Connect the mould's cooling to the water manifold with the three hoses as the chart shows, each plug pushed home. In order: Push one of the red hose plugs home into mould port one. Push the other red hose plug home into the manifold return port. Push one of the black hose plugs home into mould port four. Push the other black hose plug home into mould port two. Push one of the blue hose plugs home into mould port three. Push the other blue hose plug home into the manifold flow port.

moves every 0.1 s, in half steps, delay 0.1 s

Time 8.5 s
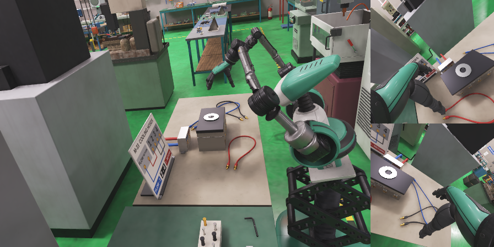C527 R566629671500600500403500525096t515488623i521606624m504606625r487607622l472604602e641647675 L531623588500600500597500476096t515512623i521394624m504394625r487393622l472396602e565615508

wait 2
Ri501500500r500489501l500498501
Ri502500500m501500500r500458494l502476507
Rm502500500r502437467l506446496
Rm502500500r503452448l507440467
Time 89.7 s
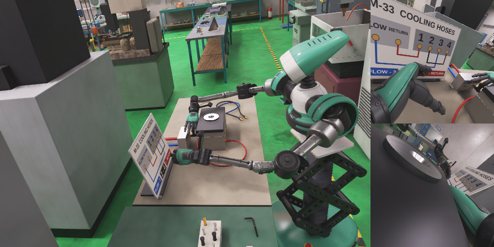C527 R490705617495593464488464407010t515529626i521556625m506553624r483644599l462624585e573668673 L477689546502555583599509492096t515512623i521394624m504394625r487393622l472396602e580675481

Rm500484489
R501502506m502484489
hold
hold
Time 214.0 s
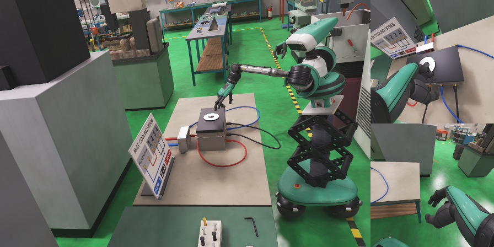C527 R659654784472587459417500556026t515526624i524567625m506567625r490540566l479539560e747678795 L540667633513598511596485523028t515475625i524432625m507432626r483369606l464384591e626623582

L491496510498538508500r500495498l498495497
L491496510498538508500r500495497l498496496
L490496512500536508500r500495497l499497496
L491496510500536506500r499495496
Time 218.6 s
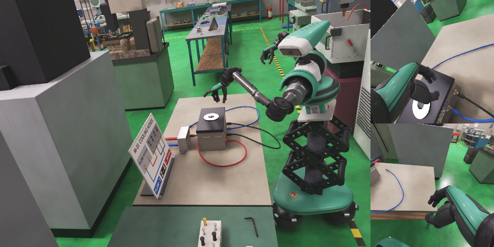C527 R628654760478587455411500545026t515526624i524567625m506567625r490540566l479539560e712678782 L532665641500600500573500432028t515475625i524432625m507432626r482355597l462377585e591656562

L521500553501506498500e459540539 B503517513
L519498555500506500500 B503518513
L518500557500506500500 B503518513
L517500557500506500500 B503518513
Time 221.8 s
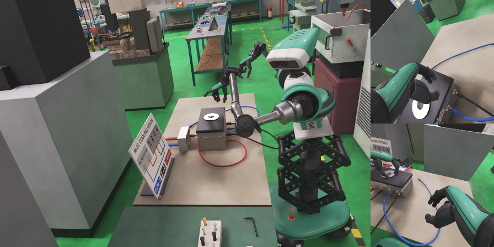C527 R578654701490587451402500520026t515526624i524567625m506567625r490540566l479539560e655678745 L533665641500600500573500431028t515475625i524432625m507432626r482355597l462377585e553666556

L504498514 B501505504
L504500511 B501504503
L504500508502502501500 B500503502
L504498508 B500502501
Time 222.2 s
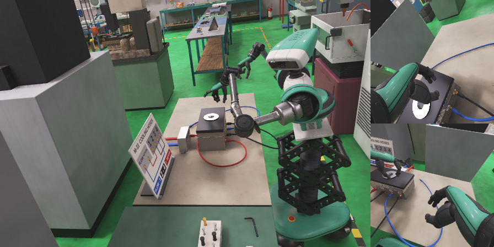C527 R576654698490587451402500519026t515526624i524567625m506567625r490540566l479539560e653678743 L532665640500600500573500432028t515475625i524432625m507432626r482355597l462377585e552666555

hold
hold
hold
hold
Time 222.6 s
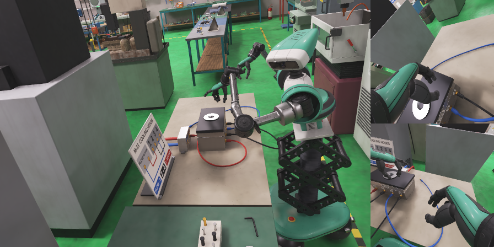C527 R576654698491587451402500519026t515526624i524567625m506567625r490540566l479539560e653678743 L532665641500600500572501431028t515475625i524432625m507432626r482355597l462377585e552666555

hold
E488500
E462501
E428502
E396504
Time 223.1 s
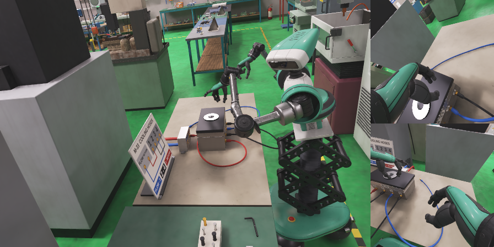C527 R576654698491587451402500519026t515526624i524567625m506567625r490540566l479539560e653678743 L532665641500600501572501431028t515475625i524432625m507432626r482355597l462377585e552666555

E376505
E373505
E387504
E418503
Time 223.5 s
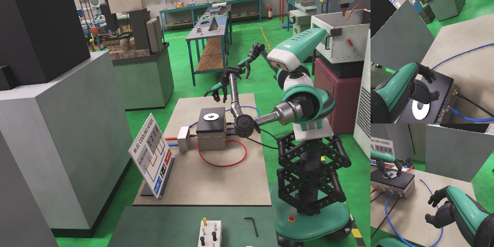C527 R576654698491587451402500519026t515526624i524567625m506567625r490540566l479539560e653678743 L532665641500600501572501431028t515475625i524432625m507432626r482355597l462377585e552666555

hold
hold
hold
hold
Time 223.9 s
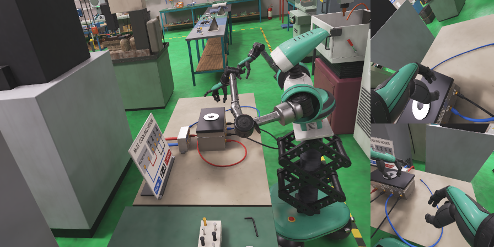C527 R576654698491587451402500519026t515526624i524567625m506567625r490540566l479539560e653678743 L532665641500600501572501431028t515475625i524432625m507432626r482355597l462377585e552666555

hold
hold
hold
L471504510
L442510517
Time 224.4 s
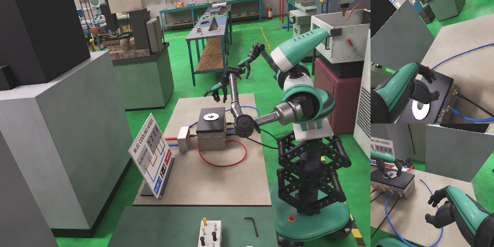C527 R576653698490587451402500519026t515526624i524567625m506567625r490540566l479539560e653678743 L530665641500600500572501431028t515475625i524432625m507432626r482355597l462377585e552666556

L419514526
L405516528
L401516530500498502500
L401516530500498502500
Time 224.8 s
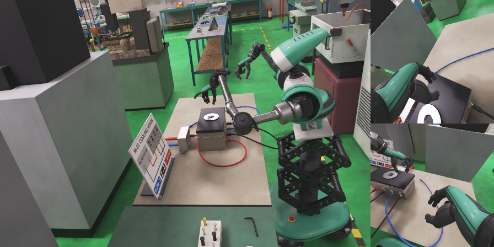C527 R576654698491587451402500519026t515526624i524567625m506567625r490540566l479539560e653678743 L512668647501600500573500431028t515475625i524432625m507432626r482355597l462377585e551665562

L399516530
L399518530
L403524528500498502500
L407536527
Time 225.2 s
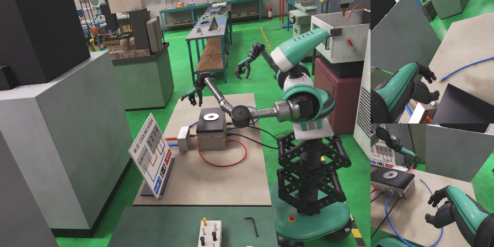C527 R576654698490587451402500519026t515526624i524567625m506567625r490540566l479539560e653678743 L491672654501600500573499431028t515475625i524432625m507432626r482355597l462377585e551660575

L420556524
L436574520
L449588514
L461592511
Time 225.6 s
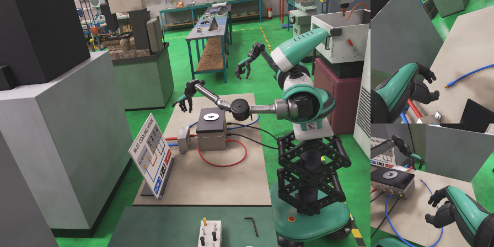C527 R576654698491587451402500519026t515526624i524567625m506567625r490540566l479539560e653678743 L476686658502600500573499432028t515475625i524432625m507432626r482355597l462377585e553658587

L476586505
L488574503
L496560502
L500546502
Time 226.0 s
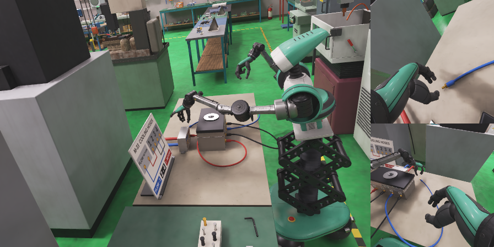C527 R576654698491587451402500519026t515526624i524567625m506567625r490540566l479539560e653678743 L473702659501600500573499432028t515475625i524432625m507432626r482355597l462377585e555663590

L500526500500500502500
hold
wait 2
L502500502l500501501
L505502505
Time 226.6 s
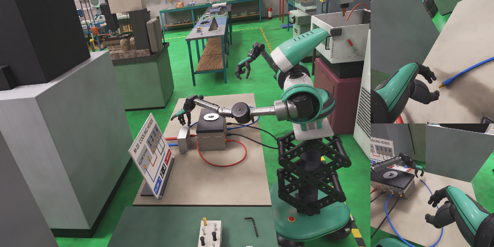C527 R576654698490587451402500519026t515526624i524567625m506567625r490540566l479539560e653678743 L473706659500600500573500432028t515475625i524432625m507432626r482355597l462377585e555666590

L507502507
L509502509l500500501
L509504509
L507504507
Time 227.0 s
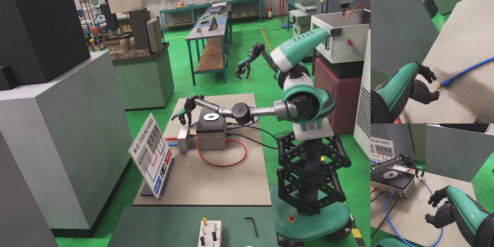C527 R576654698491587451402500519026t515526624i524567625m506567625r490540566l479539560e653678743 L474706661500600500573500432028t515475625i524432625m507432626r482355597l462378586e555667590

L507504509500502500500l500499499
L507504509
L507504509
L507502507e498498496
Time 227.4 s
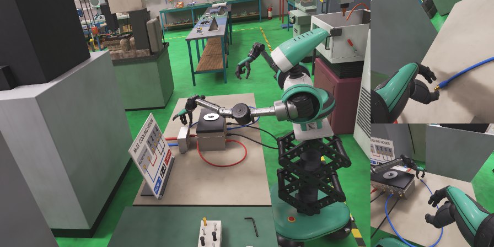C527 R576654698491587451402500519026t515526624i524567625m506567625r490540566l479539560e653678743 L476708663500600500572500431028t515475625i524432625m507432626r482355597l462377585e556667590

L507502507e498500496
L507502507e500502498
L509504509500502500500e502504502
L507506507e502502502
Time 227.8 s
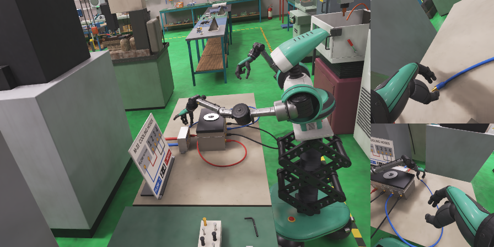C527 R576654698491587451402500519026t515526624i524567625m506567625r490540566l479539560e653678743 L477708664500600500572500431028t515475625i524432625m507432626r482355597l462377585e555668590

L502508504
L500510500
L500510500e499496494
L500510498e497498494
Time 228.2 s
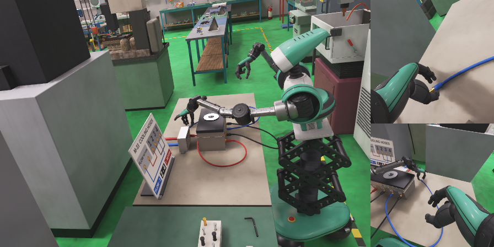C527 R576654698491587451402500519026t515526624i524567625m506567625r490540566l479539560e653678743 L478710665500600500572500430028t515475625i524432625m507432626r482355597l462377585e556668590

L500508498e500502496
L502510500e502506500
L500510500
L500510500
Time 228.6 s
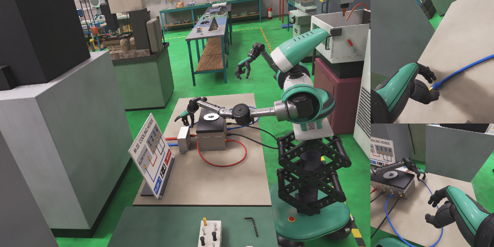C527 R576653698490587451402500519026t515526624i524567625m506567625r490540566l479539560e653678743 L478712665500600500572500430028t515475625i524432625m507432626r482355597l462377585e556668590

L500510500
L500508500
L500500500
hold
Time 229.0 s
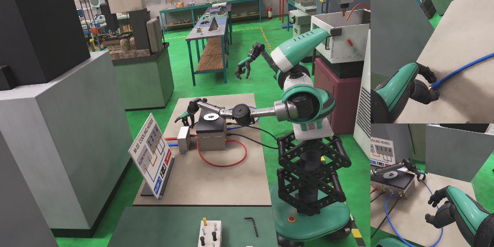C527 R576653698490587451402500519026t515526624i524567625m506567625r490540566l479539560e653678743 L478714665500600500572500430028t515475624i524432625m507432626r482355597l462377585e556668590

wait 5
L500498500
hold
hold
hold
Lt500502500i500503500m500504500r501523517l503519515
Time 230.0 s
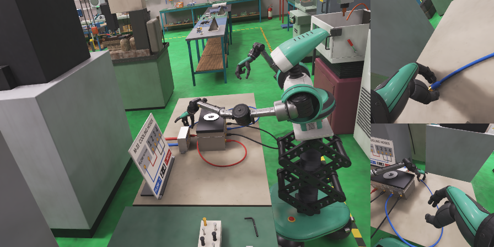C527 R576654698491587451402500519026t515526624i524567625m506567625r490540566l479539560e653678743 L478714665500600500572500430028t515475624i524432625m507432626r482355597l462377585e556668590

Lt500499500i500505500m500506500r504574519l512562515
Lt500499500i500505500m500506500r507597483l516579483
Lt500499500i500506500m500506500r506571449l512556457
Li500505500m500506500
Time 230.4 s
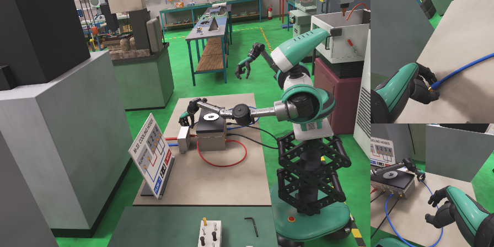C527 R576654698491587451402500519026t515526624i524567625m506567625r490540566l479539560e653678743 L478714665500600500572500430021t515474625i524437626m507439626r489457587l478459575e556668590

Lt500499500i500506500m500506500
Lt500496500i500506500m500506499
Lt500494500i500506500m500507499
Lt500498500i500506500m500501500
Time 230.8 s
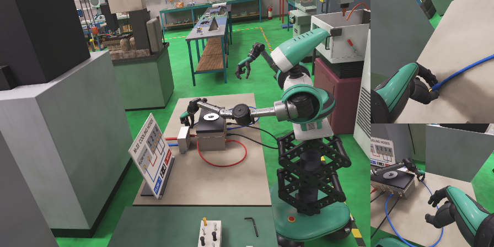C527 R576654698491587451402500519026t515526624i524567625m506567625r490540566l479539560e653678743 L478714665500600500572500430013t515473625i524444626m507445626r490460567l479461560e556668590

Lt500493498i499503499m499503498r500500499
Lt501482495i498506497m499508496r500500497l500500498
Lt503473491i497510495m499512493
Lt503473490i497512494m499513493r500500497l501500497
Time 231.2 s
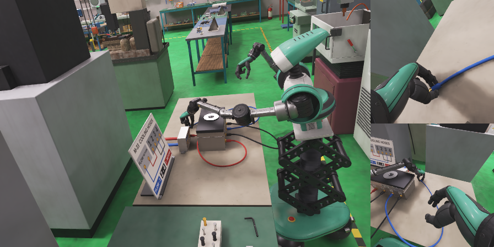C527 R576654698491587451402500519026t515526624i524567625m506567625r490540566l479539560e653678743 L478714665500600500572500430011t515471624i524446626m507446626r490460564l479461558e556668590

Lt503473490i497513494m498515492r500500497
Li497513495r500500497l501499498
Lr500500497l500500498
Lt503473490m496514493r500500497l500500498
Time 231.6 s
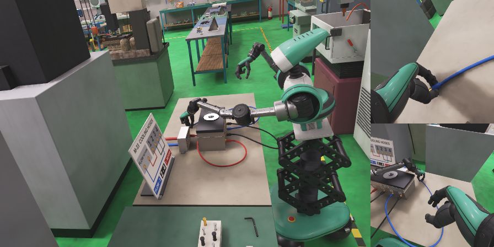C527 R576654698491587451402500519026t515526624i524567625m506567625r490540566l479539560e653678743 L478714665500600500572500430010t515471624i524446626m509446625r490460561l479460555e556668590

hold
Lr500499497l500499498
hold
hold
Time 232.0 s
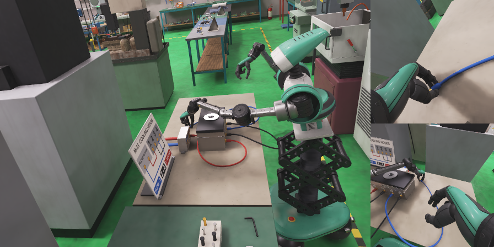C527 R576654698491587451402500519026t515526624i524567625m506567625r490540566l479539560e653678743 L478714665500600500572500430010t515471624i523446626m505446626r490459557l478459553e556668590

Lr499501505l501500504
hold
Lr499501505l500501504
Lr499500505l500500504
Lr498500505l500500504
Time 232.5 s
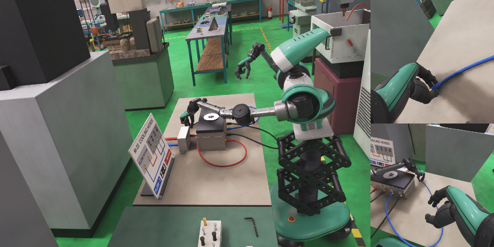C527 R576654698491587451402500519026t515526624i524567625m506567625r490540566l479539560e653678743 L478714665500600500572500430010t515471624i523446626m505446626r489460563l479460557e556668590

Lr499500506l500500505
Lr500499506l501500505
Lr500499506l501499505
Lr500498506l501499505
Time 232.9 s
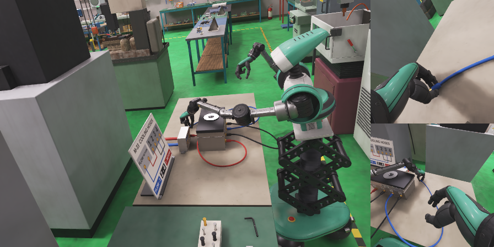C527 R576654698491587451402500519026t515526624i524567625m506567625r490540566l479539560e653678743 L478714665500600500572500430010t515471624i523446626m505446626r488460571l478460564e556668590

Lr500498506l501499505
Lr500498506l501498505
Lr500497506l501498505
L500494498r500497506l501498505
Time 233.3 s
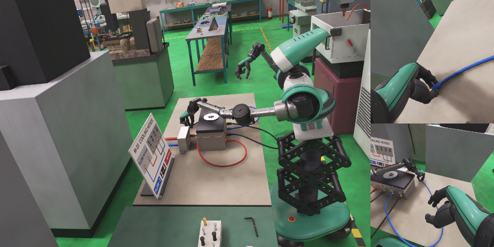C527 R576654698491587451402500519026t515526624i524567625m506567625r490540566l479539560e653678743 L478714665500600500572500430010t515471624i523446626m505446626r488457579l479459570e556668590

L500466498r500497506l500498505
L500440496
Re490508497 L502452498
Re477518495 L502480498
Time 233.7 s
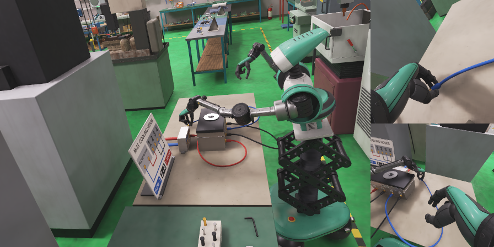C527 R576654698491587451402500519026t515526624i524567625m506567625r490540566l479539560e652678743 L478706665500600500572500430010t515471624i523446626m505446626r488454586l479456576e555665589

Re473520493
R479502496e478502501 L498480486500502500500
R450502488502500502500e489470511 L500448464502508500500
R423504481504502503500e484448516 L499430440502512500500
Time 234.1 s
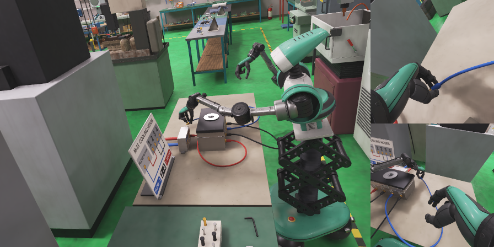C527 R573654698491587451402500519026t515526624i524567625m506567625r490540566l479539560e647678743 L478702663500600500571500430010t515471624i523446626m505446626r488454586l479456576e553665585

R405504479e461452511 L499430426500514500500
R395508478502504504500e432474500 L498448416500516498500
R391508479503504506500e408496487 L499468409500518498500
R390508477505502505500 L498486403500518498500
